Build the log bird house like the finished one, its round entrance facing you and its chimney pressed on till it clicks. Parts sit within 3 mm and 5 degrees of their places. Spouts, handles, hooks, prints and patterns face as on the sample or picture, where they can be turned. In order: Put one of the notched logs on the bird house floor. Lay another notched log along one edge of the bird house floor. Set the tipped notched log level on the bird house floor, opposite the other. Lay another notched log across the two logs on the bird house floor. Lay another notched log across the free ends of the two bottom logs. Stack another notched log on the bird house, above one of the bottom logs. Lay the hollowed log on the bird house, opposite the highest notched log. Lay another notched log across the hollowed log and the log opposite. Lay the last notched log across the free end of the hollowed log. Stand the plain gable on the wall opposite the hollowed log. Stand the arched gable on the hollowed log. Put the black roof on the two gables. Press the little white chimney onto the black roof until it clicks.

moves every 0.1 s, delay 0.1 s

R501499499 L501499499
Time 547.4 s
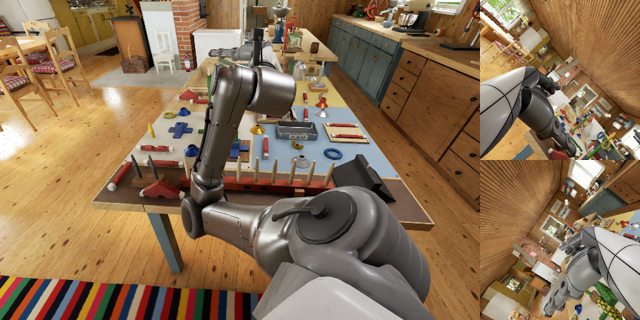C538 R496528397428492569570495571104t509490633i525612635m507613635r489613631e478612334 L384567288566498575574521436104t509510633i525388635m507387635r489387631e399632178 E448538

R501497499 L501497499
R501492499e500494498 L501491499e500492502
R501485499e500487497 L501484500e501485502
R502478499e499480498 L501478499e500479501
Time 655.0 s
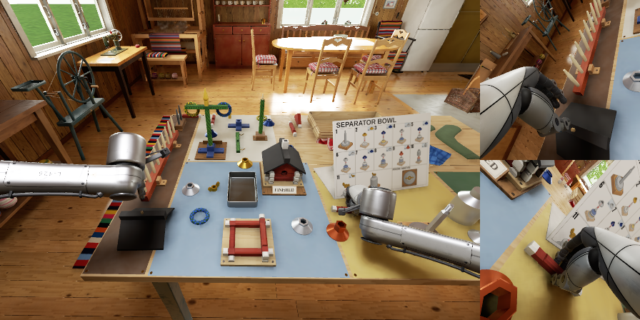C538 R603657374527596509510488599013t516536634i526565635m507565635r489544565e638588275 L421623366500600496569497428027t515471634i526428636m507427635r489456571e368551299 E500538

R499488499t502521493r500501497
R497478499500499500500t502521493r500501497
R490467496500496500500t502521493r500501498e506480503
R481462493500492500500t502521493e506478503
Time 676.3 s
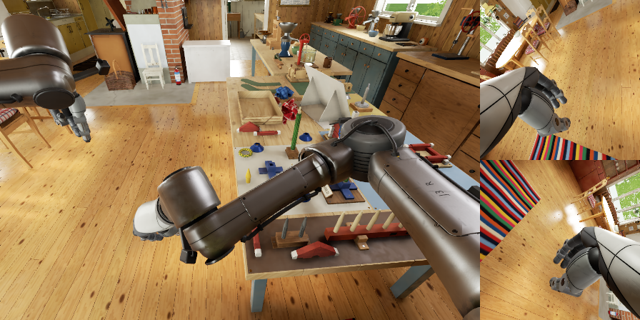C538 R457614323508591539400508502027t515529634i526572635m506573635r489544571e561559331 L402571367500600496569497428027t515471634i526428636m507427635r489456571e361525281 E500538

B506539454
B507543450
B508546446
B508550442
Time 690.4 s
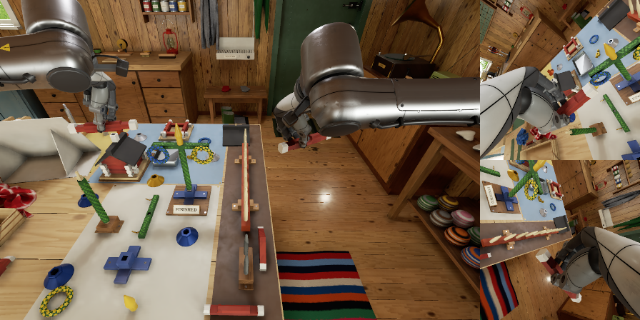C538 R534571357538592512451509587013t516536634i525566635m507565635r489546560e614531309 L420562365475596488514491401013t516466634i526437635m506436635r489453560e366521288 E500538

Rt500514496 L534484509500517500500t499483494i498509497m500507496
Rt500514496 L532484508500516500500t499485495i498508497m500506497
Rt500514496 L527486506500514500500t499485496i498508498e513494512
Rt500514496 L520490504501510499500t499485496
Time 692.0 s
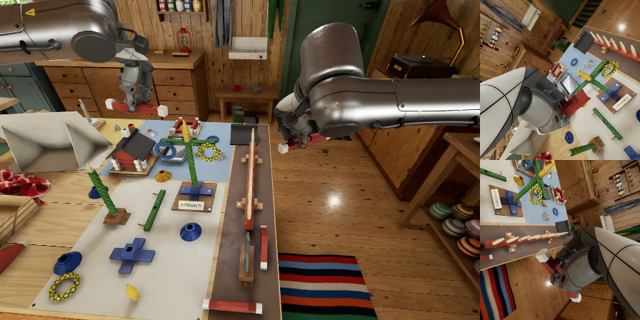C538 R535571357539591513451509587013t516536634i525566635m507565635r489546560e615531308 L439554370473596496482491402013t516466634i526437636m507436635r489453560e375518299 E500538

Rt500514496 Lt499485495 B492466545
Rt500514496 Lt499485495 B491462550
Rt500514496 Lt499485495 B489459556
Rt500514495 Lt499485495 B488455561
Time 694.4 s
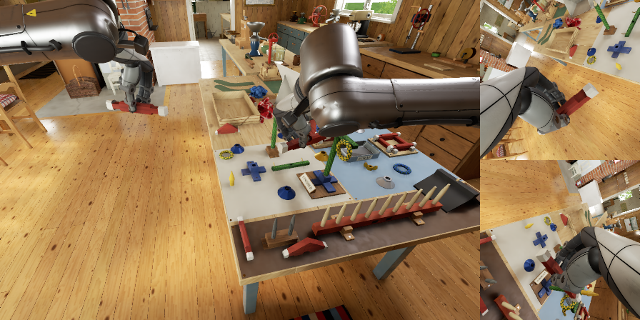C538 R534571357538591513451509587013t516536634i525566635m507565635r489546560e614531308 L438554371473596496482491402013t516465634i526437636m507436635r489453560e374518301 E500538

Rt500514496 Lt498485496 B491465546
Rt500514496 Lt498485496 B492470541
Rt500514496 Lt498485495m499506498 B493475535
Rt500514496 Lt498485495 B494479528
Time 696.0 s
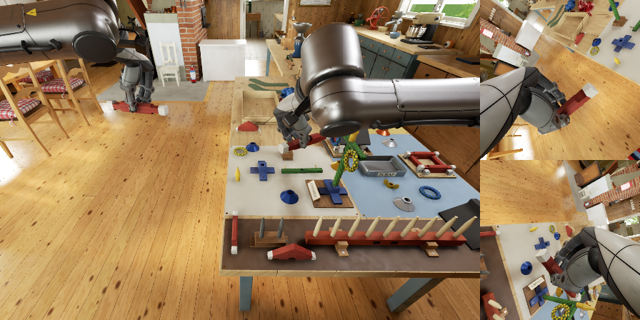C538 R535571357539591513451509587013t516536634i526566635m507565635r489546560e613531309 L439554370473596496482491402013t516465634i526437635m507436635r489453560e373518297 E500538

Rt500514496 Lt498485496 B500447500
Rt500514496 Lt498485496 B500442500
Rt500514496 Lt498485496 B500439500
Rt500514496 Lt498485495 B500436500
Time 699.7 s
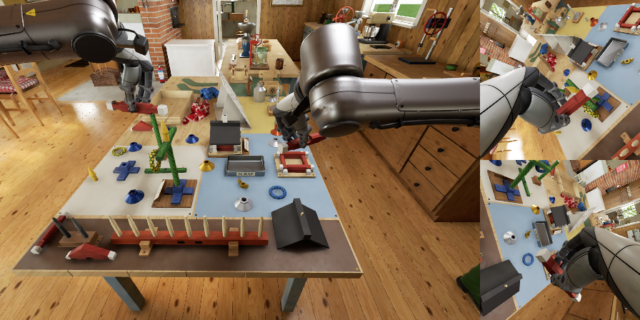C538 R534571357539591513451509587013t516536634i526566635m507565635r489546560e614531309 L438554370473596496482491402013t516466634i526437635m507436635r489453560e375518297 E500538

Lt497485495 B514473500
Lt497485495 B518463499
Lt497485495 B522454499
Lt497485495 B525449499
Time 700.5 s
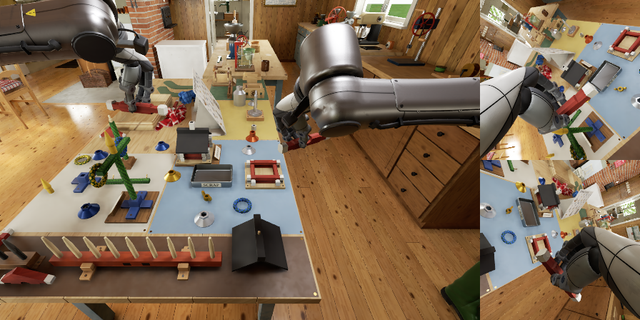C538 R534571357539591513451509587013t516536634i526566635m507565635r489546560e611531308 L438554370473596496482491402013t516466634i526437635m507436635r489453560e371518295 E500538

Lt496485495 B524452498
Lt496486496 B520459499
Lt496486496 B515468500
Lt496485495 B510478500
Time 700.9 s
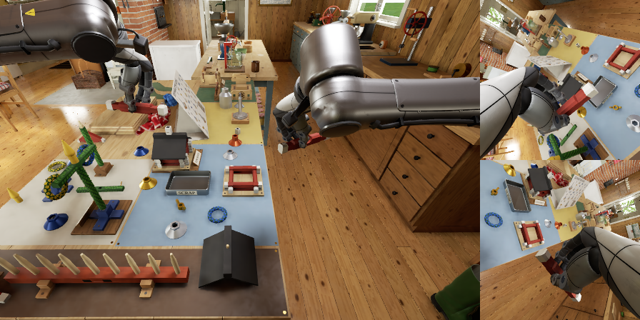C538 R534571357538592512451509587013t516536634i526566635m507565635r489546560e611531308 L438554370472596496482491402013t516466634i526437635m507436635r489453560e371518295 E500538

Lt496485495 B506489500
Lt496485496
Lt496485496
Rt502514496m499492496 Lt496485496
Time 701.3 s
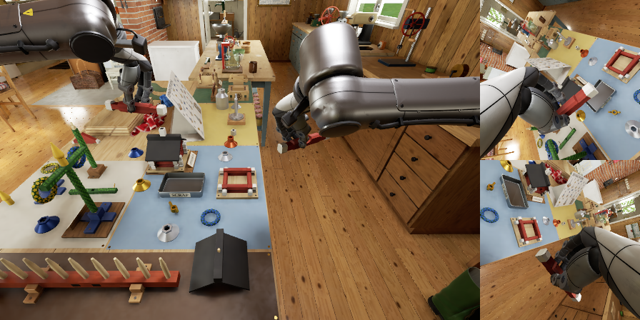C538 R534571357538591513451509587013t516536634i526566635m507565635r489546560e614531309 L438554370473596496482491402013t516466634i526437635m507436635r489453560e374518296 E500538

Lt496485495
Lt496485495
Lt496485495
Lt496485495
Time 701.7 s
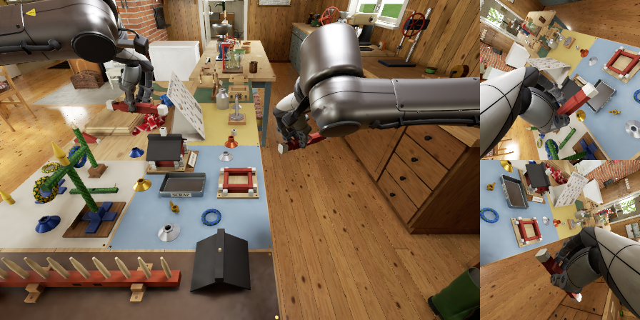C538 R534571357538591512451509587013t516536634i526566635m506564635r489546560e614531309 L438554370473596496482491402013t516466634i526437635m507436635r489453560e374518297 E500538

Lt496485495
Lt496485495
Lt496485495
L504504501500502500500t496485495
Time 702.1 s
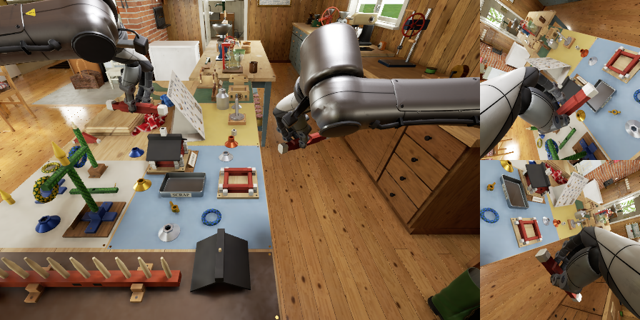C538 R534571357539591513451509587013t516536634i526566635m506564635r489546560e614531309 L438554370473596496482491402013t516466634i526437635m507436635r489453560e375518297 E500538

L508511505500506500500t496485495
L512521509501510499500t496485495
L517529513501514498500t496485495
L519534515501516498500t496484495m500506497
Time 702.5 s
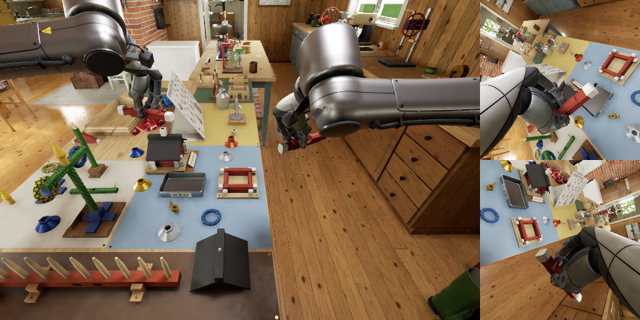C538 R534571357539591513451509587013t516536634i526566635m506564635r489546560e614531309 L442561374473596500471492405013t516466634i526437635m507436635r489453560e375521299 E500538

L520535516501517498500t497482495i498509497m500507497
L521536516501518498500t497480493i498510496m500508496
L521537517501518498500t497479493i498511496m499509496e508523514
L521537517501518498500t497479493e510521514
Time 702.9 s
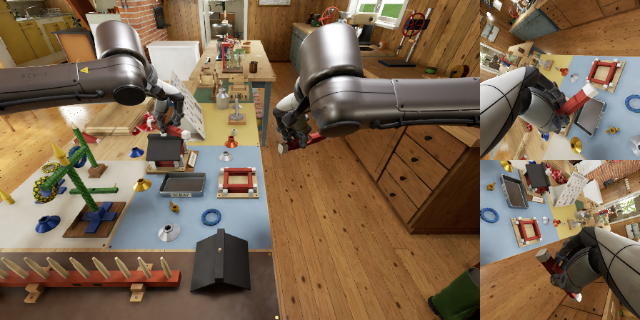C538 R534571357539591513451509587013t516536634i526566635m506564635r489546560e614531309 L451577382477597507447493416013t516465634i526437635m507436635r489453560e377531304 E500538

L521536517501517498500t497479493
L521536516502517498500t497479493
L521536516502518498500t497479493
L520536517501518498500t497479493
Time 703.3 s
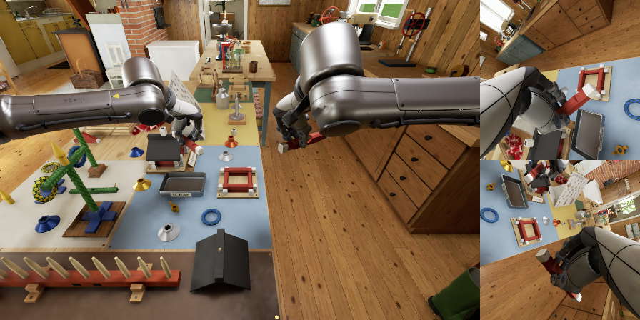C538 R534571357539591513451509587013t516536634i526566635m506564635r489546560e614531309 L461593390481597513427495432013t516465634i526437635m507436635r489453560e381540310 E500538

L520536517501517498500t497479493
L521536517501517497500t497479493
L521536517501518497500t497479493
L521536517502518498500t497479493
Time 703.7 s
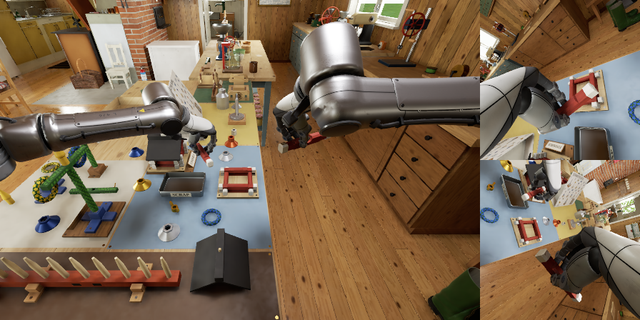C538 R534571357539591513451509587013t516536634i526566635m506564635r489546560e614531309 L470609398489598518411498454013t516465634i526437635m507436635r489453560e389551316 E500538

L520536517502517498500t497479493
L520535517501517498500t497479492
L520535517501517499500t497479492
L519535516501516499500t497479493
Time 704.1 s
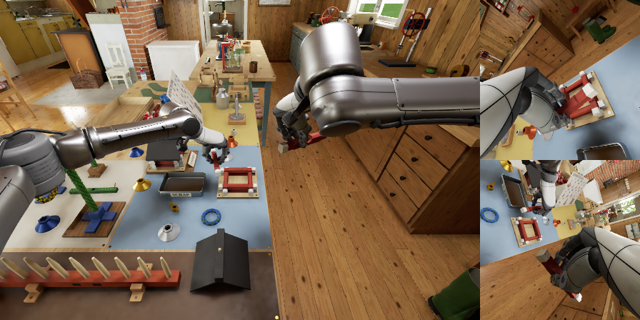C538 R534571357539591513451509587013t516536634i526566635m506564635r489546560e614531309 L479626406497598521402501479013t516465634i526437635m507436635r489453560e402562323 E500538

L517536514501514499500t497479493
L511532508502510499500t497479493
L505524502t497479493e524515503
L500513499501501500500t497479493e513506501
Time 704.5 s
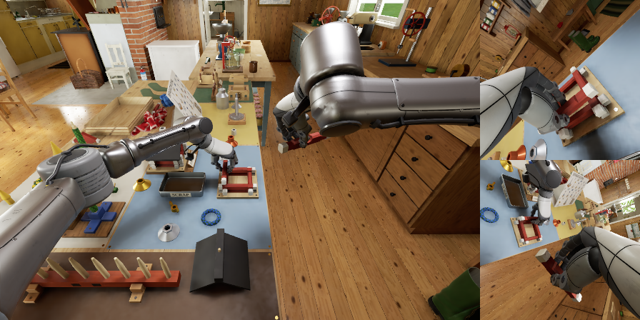C538 R534571357538591513451509587013t516536634i526566635m506564635r489546560e614531309 L485641411502598522400503497013t516465634i526437635m507436635r489453560e419573326 E500538

L499503498t497479493
Lt496486496i498507498m500506498
Lt496486496
L500498499t496485496
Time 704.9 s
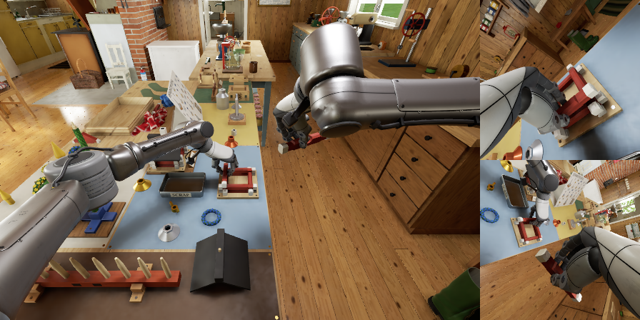C538 R534571357538591513451509587013t516536634i526566635m506564635r489546560e614531309 L486644412502597522400503498013t516466634i526437635m507436635r489453560e421575327 E500538

Lt496485495
Lt496485495
L500500498502500500500t496485495
L500501498503500499500t496485495
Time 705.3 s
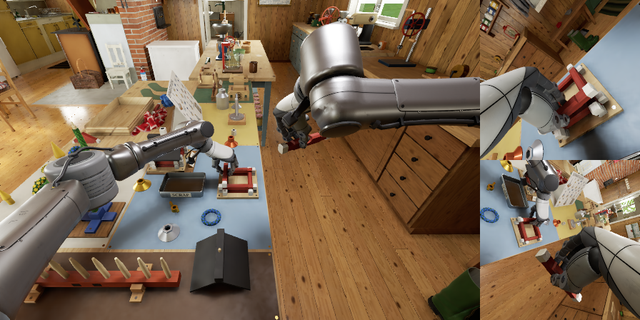C538 R534571357538591513451509587013t516536634i526566635m506564635r489546560e614531309 L486644412502597523400503498013t516466634i526437636m507436635r489453560e421575327 E500538

L500503498502500499500t496486495
L500505498502500500500t496486495
L500507498t496486495
L499506498t496486496
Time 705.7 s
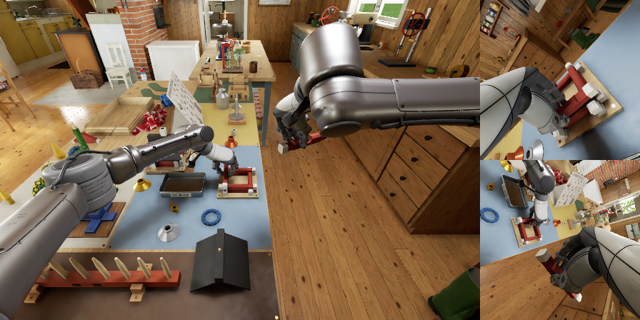C538 R534571357538591513451509587013t516536634i526566635m506564635r489546560e614531309 L486646412503597526400503498013t516466634i526437636m507436635r489453560e420577326 E500538

L499503498t496486496
Lt496484495i498508497m499506497
Lt496485496
Lt496483495i499509497m499507497
Lt496480493i499510496m500508496
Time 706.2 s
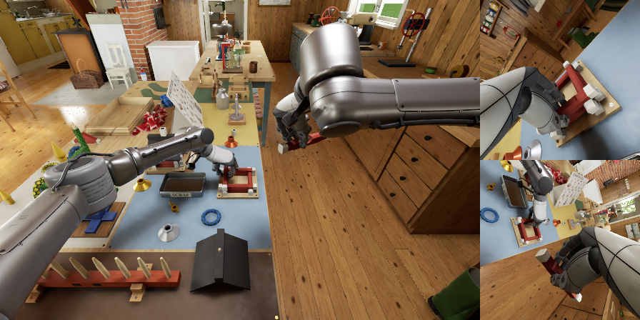C538 R534571357538591513451509587013t516536634i526566635m506564635r489546560e614531309 L486647412503596526400503498013t516466634i526437635m507436635r489453560e420578326 E500538

L500499498499500500500t497479493
L500499498498500500500t497479493
L500498499497500500500t496482494i498509497m499507497
Lt496485496i498508498m499506498
L500498498498500500500t495486496i498507498m499505498
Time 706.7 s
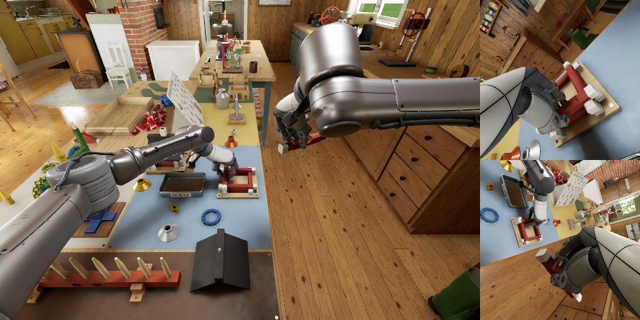C538 R534571357538591513451509587013t516536634i526566635m506564635r489546560e614531309 L486647412503597523400503498013t516466634i527437635m507436635r489453560e422577326 E500538

L499499498498500500500t495486496m500506498
L499501498t496485495
L500502498t496485495
Ri498494498m500493497 L499501498t495485495
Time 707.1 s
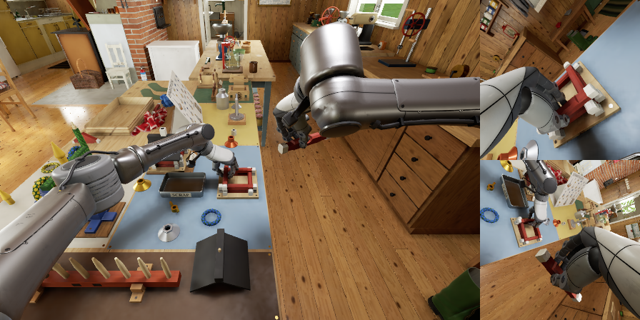C538 R534571357538591513451509587013t516536634i526566635m506564635r489546560e614531309 L486648412503598521400503498013t516466634i526437636m507436635r489453560e424577326 E500538

Lt495485495
Lt495486495
Lt495486495
Lt497490497i499505498m499504498
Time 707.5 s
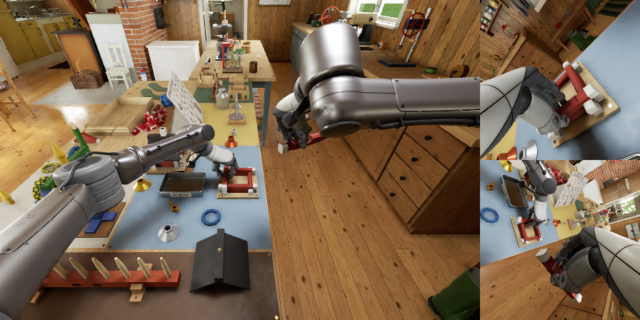C538 R534571357538591513451509587013t516536634i525566635m507564635r489546560e614531309 L486648412503598521400503498013t516466634i526437636m507436635r489453560e424578326 E500538

Lt499497500i500502500m500501500
Lt500500501i500499500m500499500
Lt500501500
Li500499500m500499500
L500499498t500501499i500499500m500499500
Lt500503500i500496500m500496500
Lt499505500i500492500m500494500r500502504
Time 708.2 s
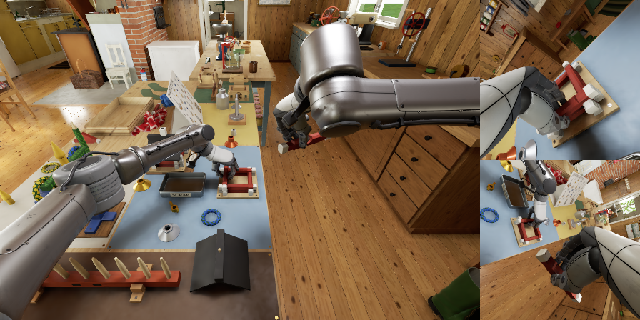C538 R534571357538591513451509587013t516536634i525566635m507564635r489546560e614531309 L486648412503598521400503498017t516468634i526435636m507434635r489453560e424578326 E500538

Lr500501505
Lt500501500i499496500r500501506
R499501500500499500500 L499496498t500499500r500501506
R497507505500496500500 L499487498r500501505
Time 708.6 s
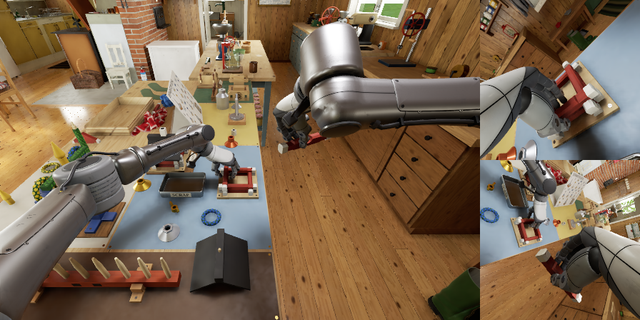C538 R534571357538591513451509587013t516536634i525566635m507564635r489546560e614531309 L486648412503598521400503498028t515472634i526427636m507428636r489454565e424578326 E500538

R493516510500492500500 L496476498500498500500m499500500r500502504
R490525517501488501500 L486466498499495500500
R488531522501484501500t503516495 L474462499498491500500e472477497
R487534524501483501500t503518494i499492498m500492496 L464465499498487499500e466477494
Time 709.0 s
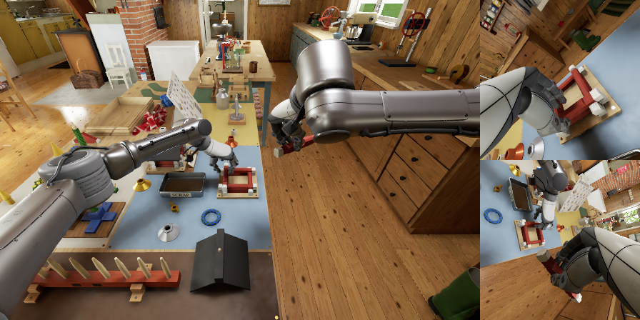C538 R532578362536592517441509580013t516536634i525566635m507564635r489546560e614537310 L483639412502598521400503494027t515471634i525427636m507428636r489457571e417573326 E500538

R487536524501483501500t503520493i499491497m500491495 L456471498498484499500e462481489
R486536524501482501500t503520493m499490495 L453475498497484499500e466483488
R487536525501482501500t503520493 L453475498497484499500e469483487
R487536525501482502500t503520493 L454475498497483500500e473484488
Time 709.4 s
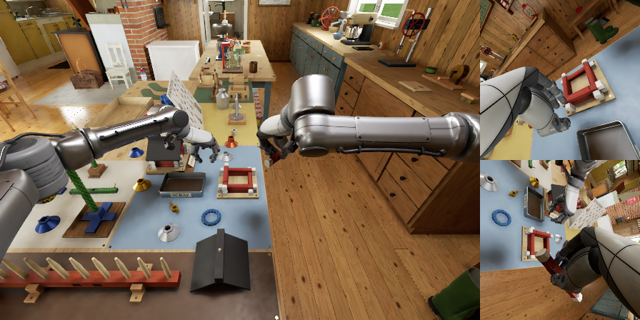C538 R526594374530592526422508562013t516536634i525566635m507565634r489546560e613548313 L465626412498598517404503472027t515471634i525427636m506428636r489457571e400563322 E500538

R488536525501482502500 L454476499497483500500e476484487
R488536525502482502500 L454476499497483499500e478484487
R488536526502482502500 L454476498497483499500e480484487
R487535526501482501500 L454475498497483500500
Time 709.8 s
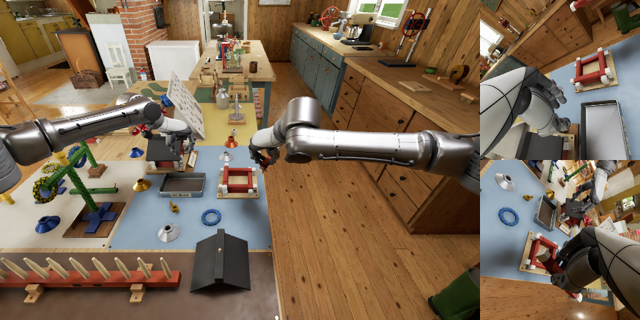C538 R520610386521592534408506540013t516536634i525566635m506565634r489546560e609557315 L444615411496599512415503448027t515471634i525427636m506428636r489457571e387555315 E500538

R487534525501482501500 L454474497497483500500
R488536525501482501500 L454476495498483499500
R488535525501483502500 L455475494498483499500
R489536522501484502500 L456475491498483499500e485485485
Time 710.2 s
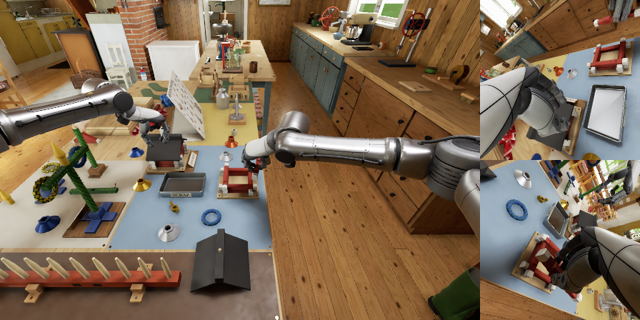C538 R515626398510592538401505513013t516536634i525566635m506565634r489546560e600563320 L424605410494600507432501427027t515471634i525427636m506428636r489457571e377548307 E500538

R491535518501487501500t503520493 L457474490498483499500e486482483
R495527509501493500500t503520493 L457474489498483498500
R499517502501497500500t503520493 L458475488498483498500
R501508499t502517495i499492498m500491497 L458475488498483499500
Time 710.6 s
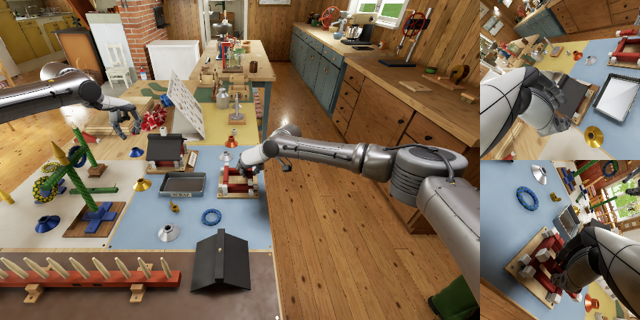C538 R510641406502592540400504495013t516536634i525566635m506565634r489546560e589571323 L404595407496600502453500412027t515471634i525427636m506428636r489457571e370540298 E500538

Rt502514496i499494498m500493497 L458478488498483499500
R501499499t502514496 L458483487498483498500
Rt502514496 L458489485498483498500
Rt502514495 L459496483499483498500e490496484
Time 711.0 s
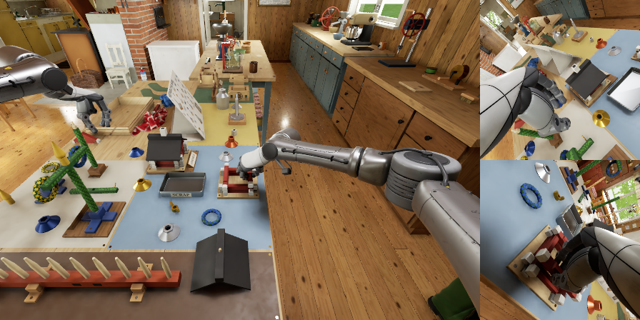C538 R510643406501592540400504494013t516536634i525566635m507565635r489546560e587573323 L385585402499600499478498403027t515471634i525427636m506428636r489457571e364536290 E500538

L461502481499483498500e490497483
L461507480500482498500e490498482
L462512478500482498500
L463517476500483497500
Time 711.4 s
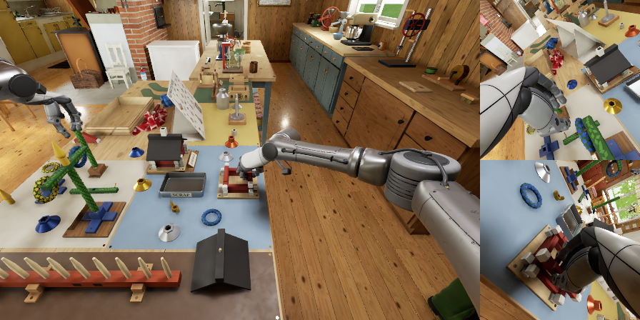C538 R510643406501592540400504494013t516536634i525566635m507565635r489546560e588573323 L367586394503600498504498400027t515471634i525427636m506428636r489457571e358534281 E500538

L463521475500483497500
L463521475501483498500
L462521475501483498500
L463521475500483498500
